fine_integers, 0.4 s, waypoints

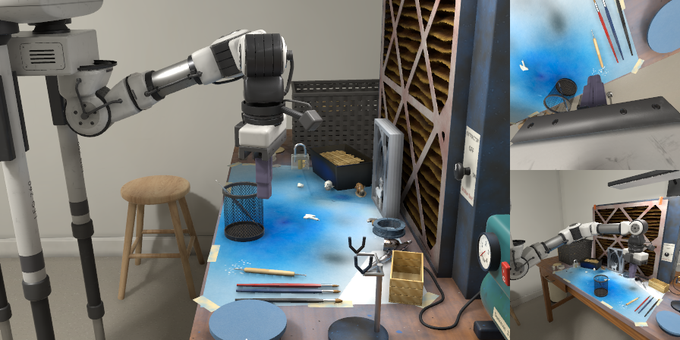R 639 -373 152, -1 4 -100, -28 -96 -4, 0. Camera 657 -1242 475, -4 95 -31, 100 3 -3
63869,-37291,15210,-30696,4451,314,0

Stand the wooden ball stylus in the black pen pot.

60914,-37342,3995,-30928,3257,-7007,2280
